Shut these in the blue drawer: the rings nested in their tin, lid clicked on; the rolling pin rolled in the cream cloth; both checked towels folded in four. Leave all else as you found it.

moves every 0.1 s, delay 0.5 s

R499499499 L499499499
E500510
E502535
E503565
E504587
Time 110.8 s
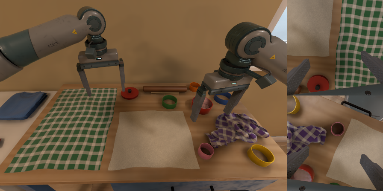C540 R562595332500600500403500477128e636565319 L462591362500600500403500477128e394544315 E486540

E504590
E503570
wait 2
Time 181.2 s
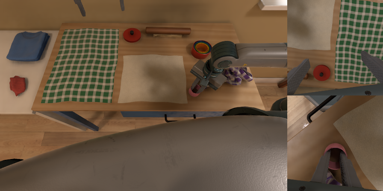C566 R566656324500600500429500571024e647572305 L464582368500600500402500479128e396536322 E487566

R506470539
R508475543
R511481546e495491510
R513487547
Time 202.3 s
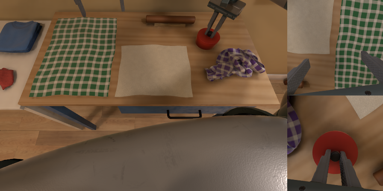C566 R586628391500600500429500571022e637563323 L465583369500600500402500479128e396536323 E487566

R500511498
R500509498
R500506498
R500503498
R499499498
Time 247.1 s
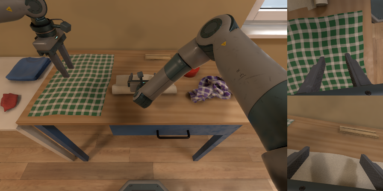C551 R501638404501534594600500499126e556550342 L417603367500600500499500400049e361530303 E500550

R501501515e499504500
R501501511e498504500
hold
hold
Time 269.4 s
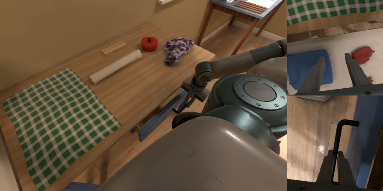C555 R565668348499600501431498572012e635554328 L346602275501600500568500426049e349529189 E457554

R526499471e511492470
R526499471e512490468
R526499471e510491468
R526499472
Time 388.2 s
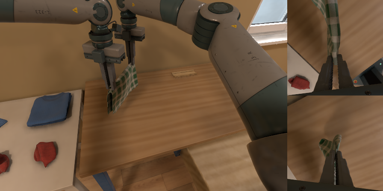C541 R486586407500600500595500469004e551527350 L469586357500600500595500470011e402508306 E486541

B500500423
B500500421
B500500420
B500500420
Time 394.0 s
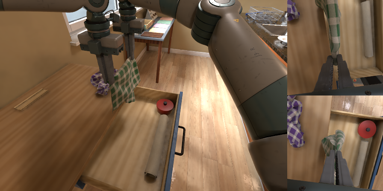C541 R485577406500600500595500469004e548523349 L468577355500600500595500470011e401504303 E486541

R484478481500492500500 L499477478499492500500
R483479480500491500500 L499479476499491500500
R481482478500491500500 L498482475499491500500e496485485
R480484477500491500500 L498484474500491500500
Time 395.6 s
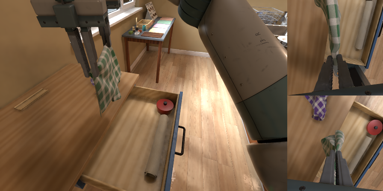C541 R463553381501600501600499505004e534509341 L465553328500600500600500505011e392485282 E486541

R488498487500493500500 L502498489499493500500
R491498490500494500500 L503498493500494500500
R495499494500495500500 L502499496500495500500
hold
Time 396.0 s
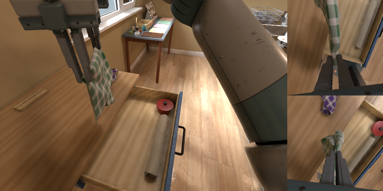C541 R457552374501600500599499514004e530508340 L463552322500600500599500514011e390483278 E486541

hold
hold
hold
hold
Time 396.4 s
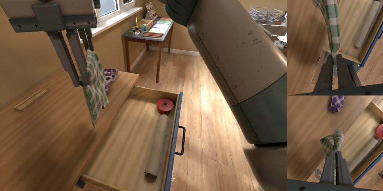C541 R451552370500600500597500523004e527508338 L463552318500600500597500523011e389481275 E486541

L502499499
R502499499 L503499499
R503499499
L503499499
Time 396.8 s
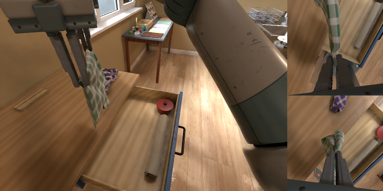C541 R451552369500600500597500525004e527508338 L463552318500600500597500525011e389481275 E486541

hold
hold
R501499499
hold
hold
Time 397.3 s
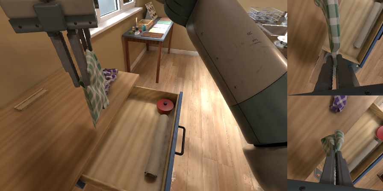C541 R451552369500600500597500525004e527508338 L463552318500600500597500525011e390481275 E486541

hold
hold
hold
hold
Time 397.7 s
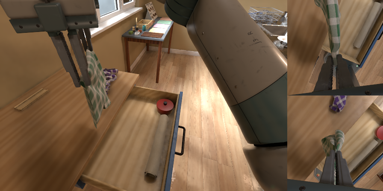C541 R451552369500600500597500525004e527508338 L464552318500600500597500525011e390481275 E486541

hold
hold
hold
hold
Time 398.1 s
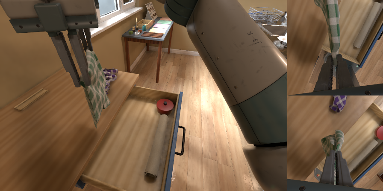C541 R451552369500600500597500525004e527508338 L464552318500600500597500525011e390481275 E486541

hold
hold
hold
hold
hold
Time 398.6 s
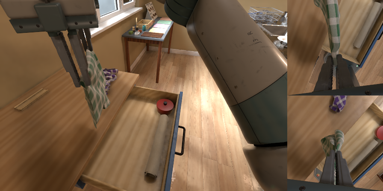C541 R451552369500600500597500525004e527508338 L464552318500600500597500525011e390481275 E486541

B500500501
B500500507
B500500516
B500500526
B500500536
B500500544
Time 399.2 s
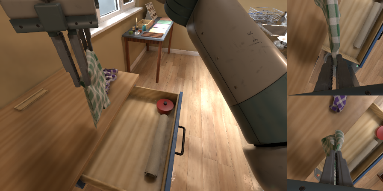C541 R451552369500600500597500525004e527508338 L463552318500600500597500525011e390481275 E486541

B500500552
B500500560
B500500566
B500500571
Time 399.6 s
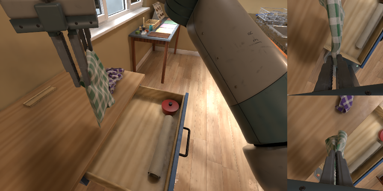C541 R451552369500600500597500525004e527508338 L463552318500600500597500525011e390481275 E486541

B500500575
B500500579
B500500581
B500500581
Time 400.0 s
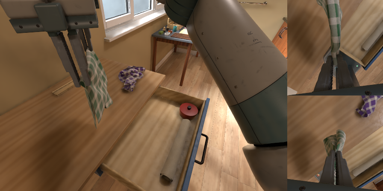C541 R451552369500600500597500525004e527508338 L463552318500600500597500525011e390481275 E486541

B500500580
B500500579
B500500576
B500500572
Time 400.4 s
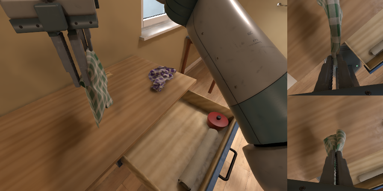C541 R451552369500600500597500525004e531508337 L464552318501600500597500525011e392481279 E486541

B500500567
B500500560
B500500553
B500500546
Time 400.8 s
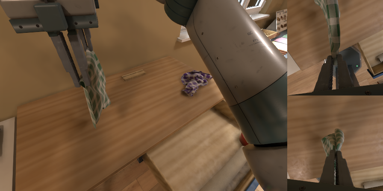C541 R451552369500600500597500525004e531508338 L464552318501600500597499525011e392481278 E486541

B500500537
B500500527
B500500518
B500500509
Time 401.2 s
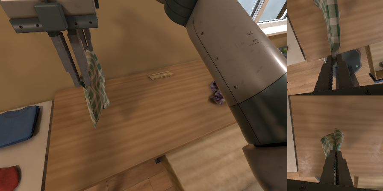C541 R451552369501600500597499525004e530508338 L464552318501600500597499525011e391481277 E486541

hold
hold
hold
hold
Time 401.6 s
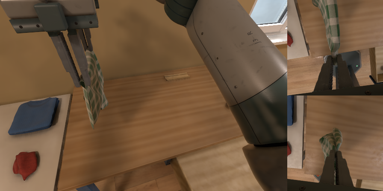C541 R451552370501600500597499525004e527508338 L464552318501600500597499525011e390481275 E486541

hold
hold
hold
hold
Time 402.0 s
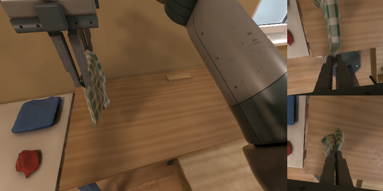C541 R451552370500600500597500525004e527508338 L463552318500600500597500525011e390481275 E486541

hold
hold
hold
hold
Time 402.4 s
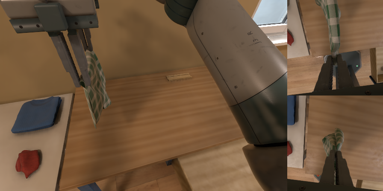C541 R451552369500600500597500525004e527508338 L464552318500600500597500525011e390481275 E486541

hold
hold
hold
hold
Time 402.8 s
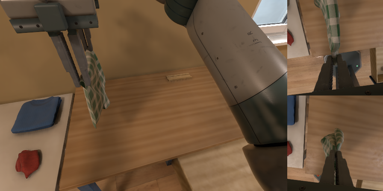C541 R451552369500600500597500525004e527508338 L464552318500600500597500525011e390481275 E486541

hold
hold
hold
hold
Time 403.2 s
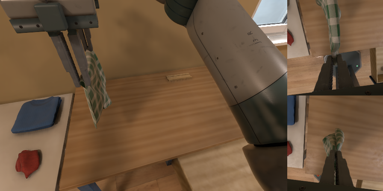C541 R451552369500600500597500525004e527508338 L463552318500600500597500525011e390481275 E486541

hold
hold
hold
hold
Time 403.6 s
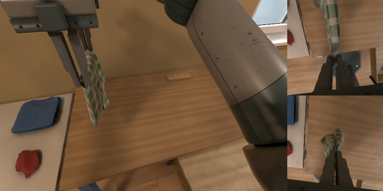C541 R451552369500600500597500525004e527508338 L463552318500600500597500525011e390481275 E486541

hold
hold
hold
hold
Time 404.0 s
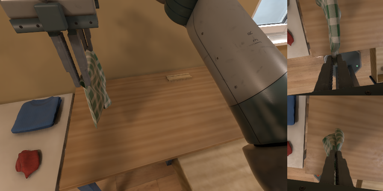C541 R451552369500600500597500525004e527508338 L464552318500600500597500525011e390481275 E486541

hold
hold
hold
hold
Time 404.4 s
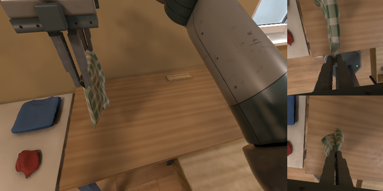C541 R451552369500600500597500525004e527508338 L463552318500600500597500525011e390481275 E486541

hold
hold
hold
hold
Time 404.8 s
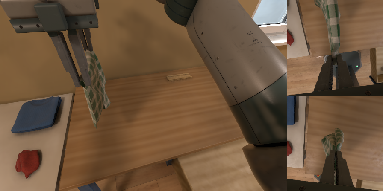C541 R451552369500600500597500525004e527508338 L464552318500600500597500525011e390481275 E486541

hold
R500500499 L500501499
R499502499 L499502499
R496505499 L496505499
R493509499 L493508500
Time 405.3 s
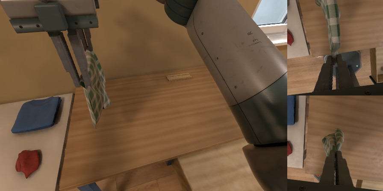C541 R451552369500600500597500525004e527508338 L464552318500600500597500525011e390481275 E486541

R490513500 L490513500
R488517500 L487517501
R487522502 L487523502
R489528503 L489528503
